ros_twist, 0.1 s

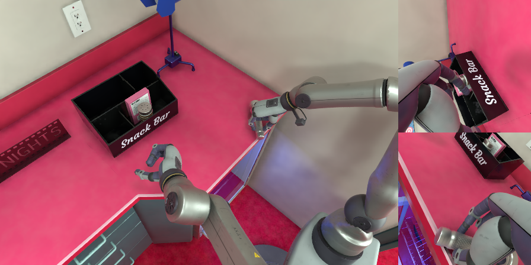R 427 -356 25, -1 -1 -100, 95 31 -1, 3, tips 16 31 137, 24 71 138, 5 32 85, -11 27 74. L 642 30 171, 85 13 -51, -6 99 14, 32, tips 16 -14 137, 26 -88 138, 6 -37 98, -11 -31 88. Camera 364 262 851, 25 -49 -84, -87 -50 3

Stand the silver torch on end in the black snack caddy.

right_twist: {linear: {x: 0.051, y: 0.010, z: 0.061}, angular: {x: 0.23, y: 0.03, z: -0.41}}
right_gripper: {position: 0.000}
right_thumb: {thumb_x: 0.000, thumb_y: 0.000, thumb_z: 0.000}
right_index: {index_x: 0.000, index_y: 0.000, index_z: 0.000}
right_middle: {middle_x: 0.000, middle_y: 0.000, middle_z: 0.000}
right_ring: {ring_x: 0.000, ring_y: 0.000, ring_z: 0.000}
left_twist: {linear: {x: 0.000, y: 0.000, z: 0.000}, angular: {x: 0.00, y: 0.00, z: 0.00}}
left_gripper: {position: 0.032}
left_thumb: {thumb_x: 0.000, thumb_y: 0.000, thumb_z: 0.000}
left_index: {index_x: 0.000, index_y: 0.000, index_z: 0.000}
left_middle: {middle_x: 0.000, middle_y: 0.000, middle_z: 0.000}
left_ring: {ring_x: 0.000, ring_y: 0.000, ring_z: 0.000}
